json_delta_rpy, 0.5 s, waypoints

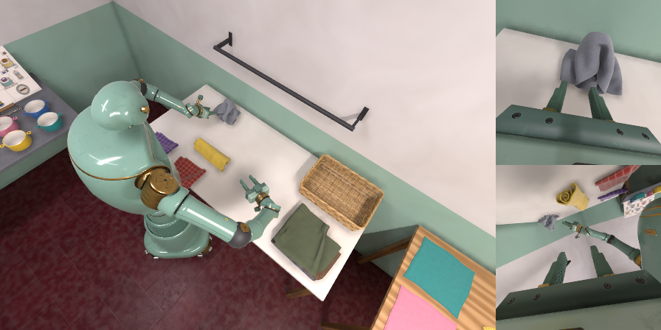R 422 -226 193, 0 98 -18, -100 1 8, 45. L 540 368 82, 76 21 -61, 26 -97 -1, 41. Base. Camera 63 -667 1288, 32 40 -86, 83 -55 6

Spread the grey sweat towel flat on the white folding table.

{"right": {"position": {"x": 0.0, "y": -0.1, "z": 0.0}}, "left": {"position": {"x": 13.2, "y": 36.4, "z": -23.3}, "rotation": {"roll": -0.3, "pitch": 1.8, "yaw": 2.1}, "grip": 0.34}}
